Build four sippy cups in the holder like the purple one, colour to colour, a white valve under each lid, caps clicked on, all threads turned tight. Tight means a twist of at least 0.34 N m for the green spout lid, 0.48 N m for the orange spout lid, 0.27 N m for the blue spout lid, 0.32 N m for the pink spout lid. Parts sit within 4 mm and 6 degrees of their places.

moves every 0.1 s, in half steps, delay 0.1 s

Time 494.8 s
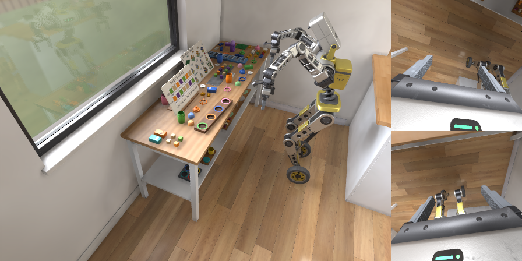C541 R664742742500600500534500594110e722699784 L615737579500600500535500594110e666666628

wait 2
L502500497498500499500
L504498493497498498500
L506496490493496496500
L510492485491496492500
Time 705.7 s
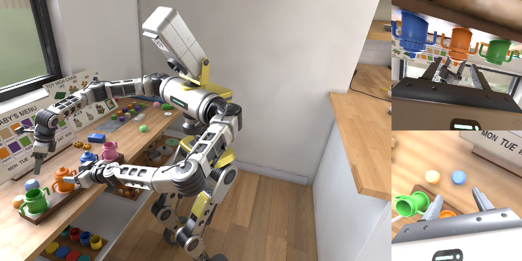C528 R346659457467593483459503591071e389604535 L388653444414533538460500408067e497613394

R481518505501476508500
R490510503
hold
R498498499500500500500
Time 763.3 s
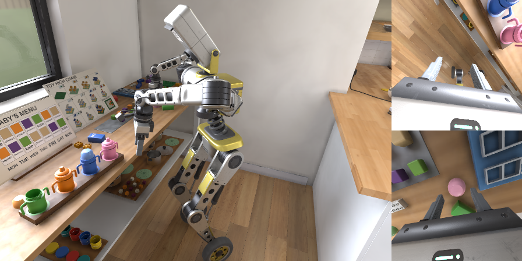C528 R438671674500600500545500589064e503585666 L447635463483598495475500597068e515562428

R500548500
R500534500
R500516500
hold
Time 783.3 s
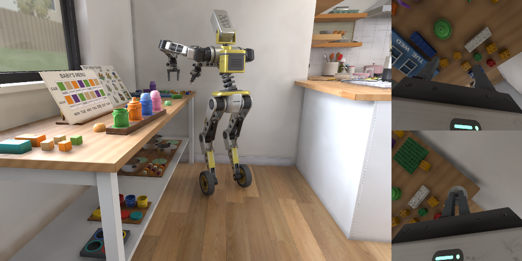C515 R488540868458582539569500573010e582495836 L442538824498600505583499556081e438465752

L426548522495478496500
L432546520496480498500
L448536515497486500500
L465524510497490500500
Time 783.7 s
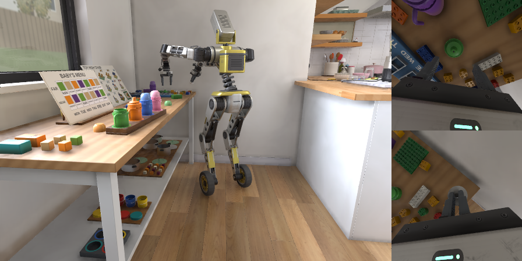C515 R488540868458582539569500573010e582495836 L429547827500600501575499566081e440471758

L482512506
hold
hold
hold
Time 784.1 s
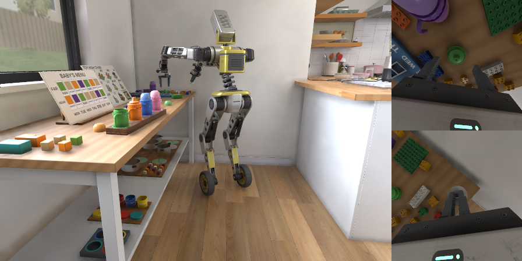C515 R488540868458582539569500573010e582495836 L425549829500600500573500569081e441474761

hold
L499522498
L500544497e503514508
L502558499
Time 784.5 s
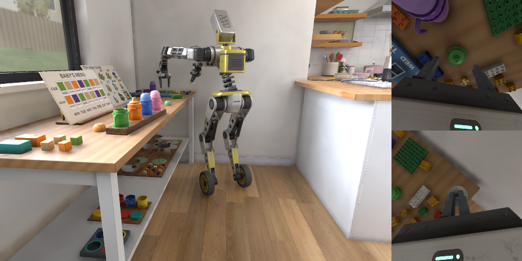C515 R488540867458582539569500573010e582495836 L425554828500600500573500569081e441476762

L501560502
L500552500
L500536500
L500518500
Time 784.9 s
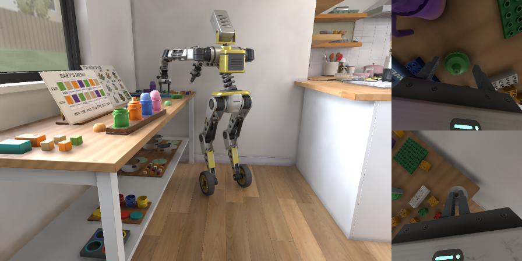C515 R488540868458582539569500573010e582495836 L425564828500600500573500569081e442481764

hold
hold
L500500500500500500471
hold
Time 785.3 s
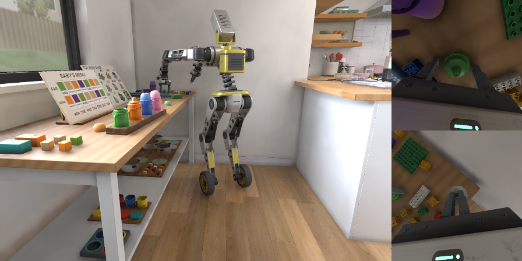C515 R488540867458582539569500573010e582495836 L425566828500600500573500568078e443483764

hold
hold
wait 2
R520490497500502500500 L502476499
R544478494499504498500 L502448499
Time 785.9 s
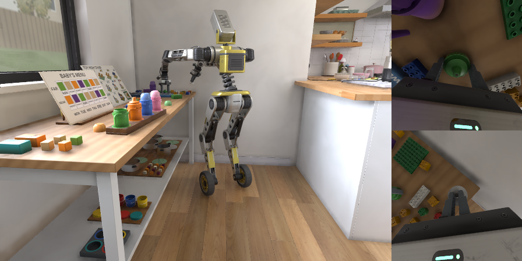C515 R488540867458582539569500573010e582495836 L425565828500600500573500568059e443483764

R567464491495504496500e559478520 L503422500
R581458488494506495500 L510410497e493448481
R590456486494508495500 L534414489e492440473
R593456486494508495500 L561426481e491446469
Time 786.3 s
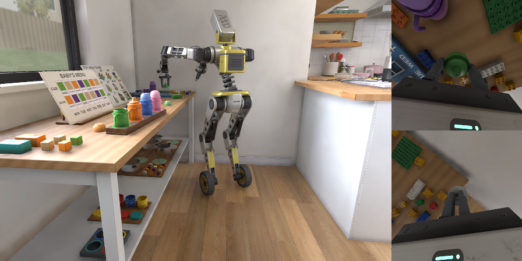C515 R504532865462584538572501570010e595491840 L427548828500600501573500568059e441474760

R595456485494508495500 L580444476
R595456485494508495500 L589456474
R595458485492508493500 L593460473
R595458485492508493500 L594460475
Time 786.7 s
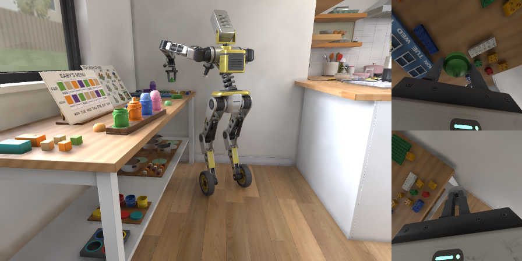C515 R527521861468587536576501565010e616486841 L448535822499600501573500569059e439462752

R595460485494508495500 L594462475
R596462487494508495500e575476483 L592462475e510468500
R596462487492508493500e574474478 L590462476e512466503
R596462484492508493500 L584466475e515470506
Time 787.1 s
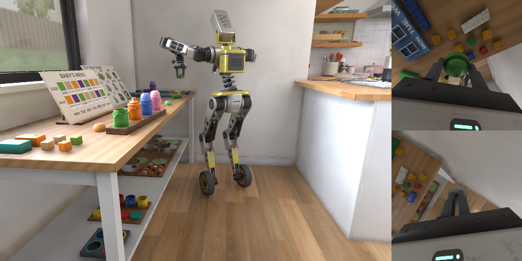C515 R548512858473590534580501560010e633481838 L468526816500600500573500568059e441456751

R593464486494508495500 L565474480
R586468487494506495500 L543482487
R567474489496504495500 L521490494
R545484493498504497500
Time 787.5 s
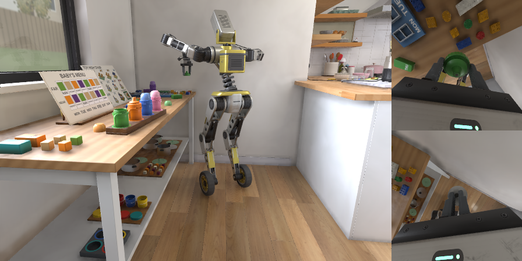C515 R565505855477592532583501556010e644479833 L479522813500600500573500569059e443452752

R523492497
R507498499499502498500
hold
R498500501
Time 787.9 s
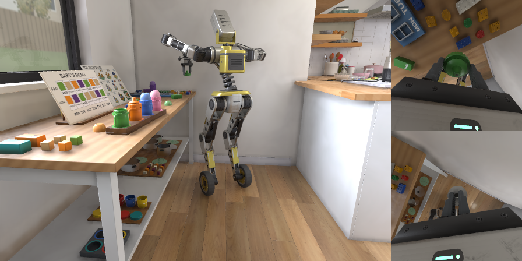C515 R569504855479593531584500555010e648478830 L479522813500600500573500568059e443452752

B499500500
B494500496
B486500489
B476500482
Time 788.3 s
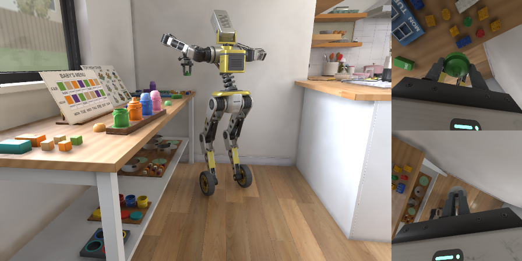C515 R571504853480593531584500554010e649478829 L480522812500600500573500568059e443452752

B467501475
R503498498 L503498500 B458501468
B450502463
B444502458
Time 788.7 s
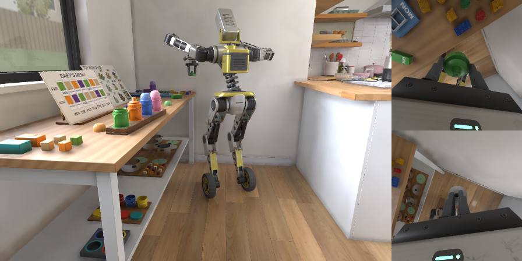C515 R587504837482593533588500547010e661478809 L493522804500600500579500561059e450452748

B440503454
B436503451
B434503450
B433503450
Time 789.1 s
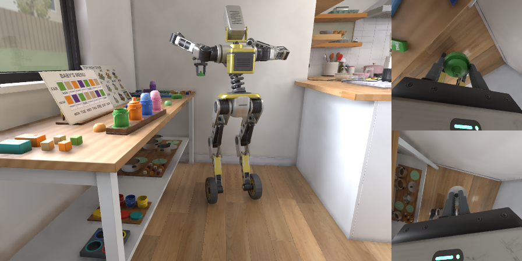C515 R613504802488593536595500532010e683478758 L515522785500600500588500548059e465452735

R500500500 L500500500 B434503450
B436503451
B440503454
B446502459
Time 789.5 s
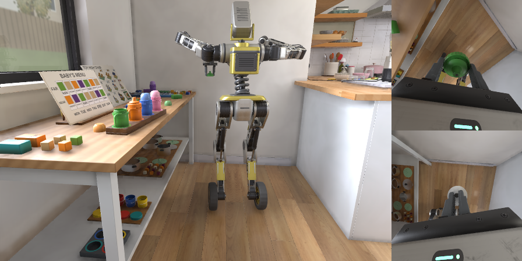C515 R631504770493593537598500519010e693478723 L531522767500600500593500535059e473452726

B452502464
B459501469
B468501475
B477500482
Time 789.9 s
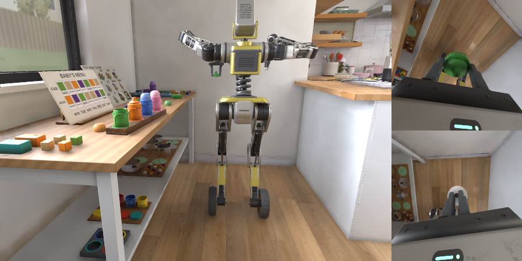C515 R642504741497593538600500507010e698478682 L542522749500600500597500524059e481452714

R498502504 L498502501 B486500489
hold
B497500501
B492500504
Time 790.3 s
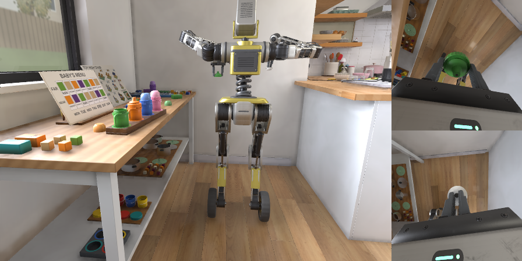C515 R643504737498593538600500505010e698478676 L544522746500600500597500523059e482452712

B484500505
B478500505
B473500507
B468500509
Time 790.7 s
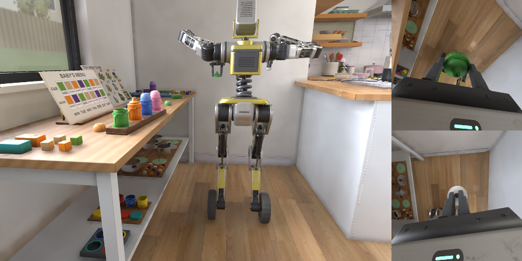C515 R640504730497593537600500507010e697478672 L541522738500600500597500524059e480452705

B462499510
L499498498 B458499511
B453499513
B449500514
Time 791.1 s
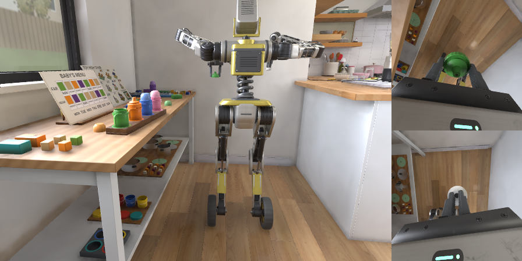C515 R636504715496593537599500510010e694478659 L536522720500600500596500527059e476452686

B445500515
B442499516
B439499517
B436499518
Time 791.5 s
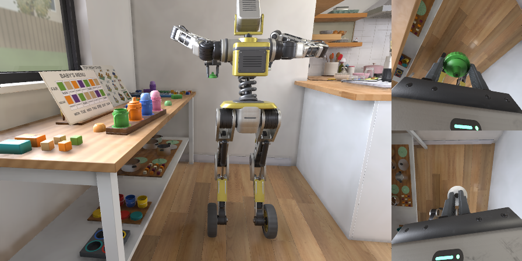C515 R629504693494593537599500515010e691478641 L529522693500600500595500532059e472452657

B433499518
B431499519
B429499519
R498500501 B428498520
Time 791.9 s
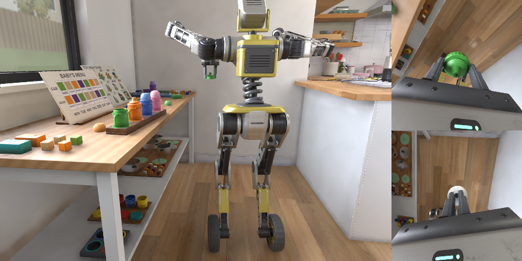C515 R622504663492593537598500521010e687478611 L523522656500600500593500538059e467452612

B428498520
R500500500 L500500500 B428499520
B428499519
B429499519
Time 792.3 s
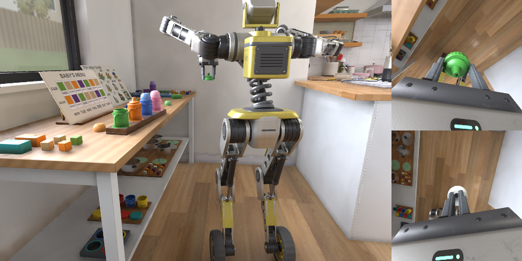C515 R618504637490593536596500526010e686478593 L519522625500600500590500543059e466452583

B431499519
B432499519
B434498519
R502500499 B436498518
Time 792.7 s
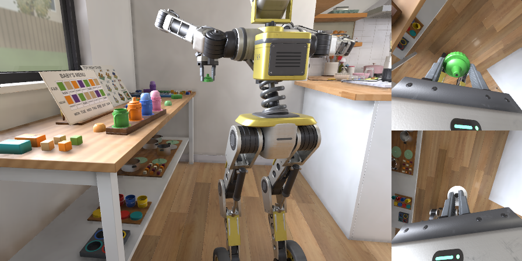C515 R615504609488593536595500532010e685478568 L517522591500600500588500548059e467452545

B440499516
B443500515
B447500515
B451499514
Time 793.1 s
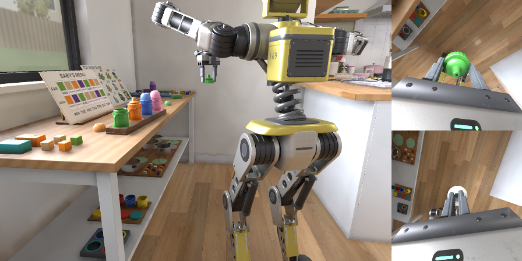C515 R614504585486593535593500537010e686478547 L517522562500600500585500553059e469452513

B455499512
B460500511
B465500510
B470500508
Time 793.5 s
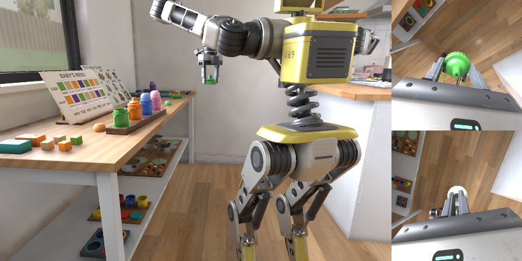C515 R614504565484593534591500541010e688478528 L518522538500600500583500556059e472452484

B476500506
B481500505
B487500504
B493500502
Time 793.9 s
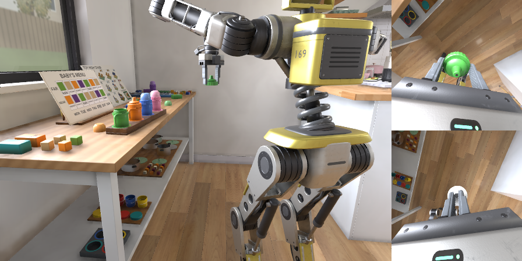C515 R614504558484593534591500542010e688478522 L519522529500600500582500557059e474452475

B498500502
B502500506
B504500514
B506500523
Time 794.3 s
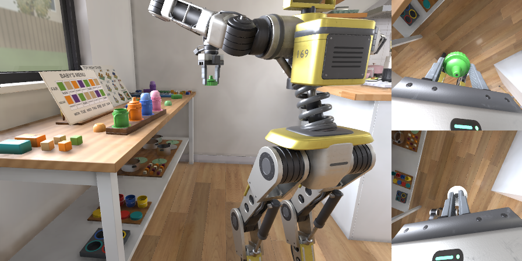C515 R613504558483593534590500543010e688478522 L517522528500600500581500558059e474452473

R498500501 B509500531
B511500539
R498500501 B513500546
L499500498 B515501553
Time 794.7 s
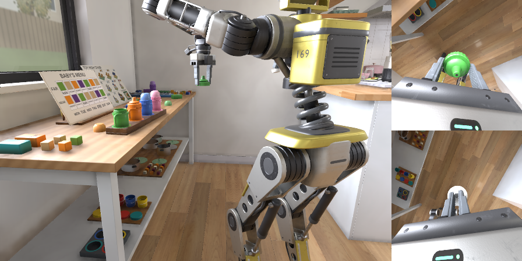C515 R599504564480593532585500553010e679478534 L507522524500600500575500567059e470452465

R497500500500498500500 B517501559
R497500500 B519501564
B520501569
B521502573
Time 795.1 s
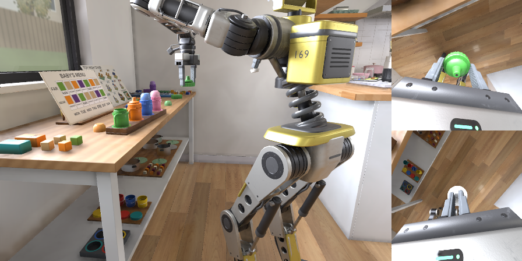C515 R572504570474593527573500568010e657478556 L490522514500600500561500579059e465452451

L499500498 B522502576
B522502578
B523502580
B523502581
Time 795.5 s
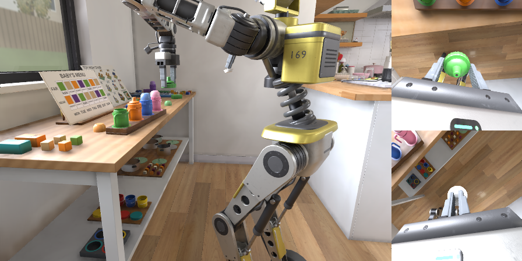C515 R538504572469593520555500584010e625478577 L471522497500600500540500592059e462452430

R497500500 B523501581
B522501579
B522502577
B521502574
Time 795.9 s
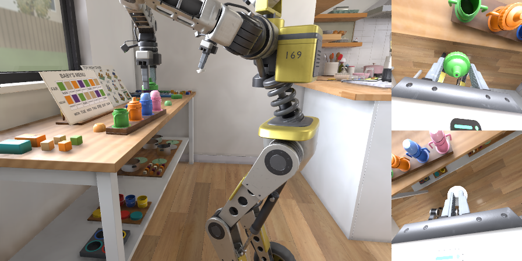C515 R499504563464593511530500595010e575478593 L455522473500600500514500599059e465452403

B520501570
R503500500 B519501566
B518501561
L500500500 B516501555
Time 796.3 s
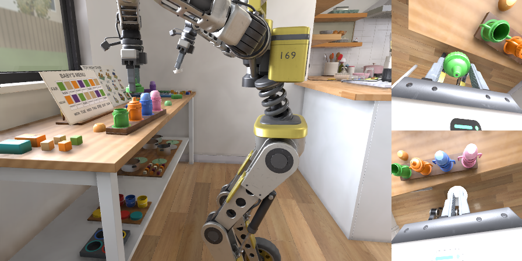C515 R475504551463593504512500599010e548478595 L448522455500600500495500600059e470452390

B514501548
B512500541
B509500533
R501500502 B507500526
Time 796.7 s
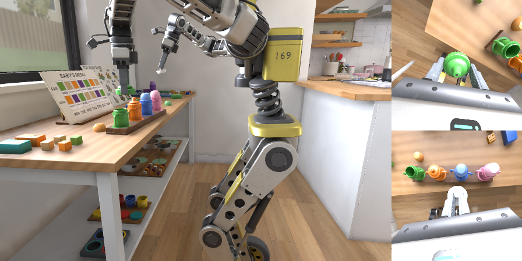C515 R458504539463593499498500600010e523478593 L445522440500600500481500598059e477452378

L501500502 B505500518
R501498502 L500500503 B503500509
hold
R501500502
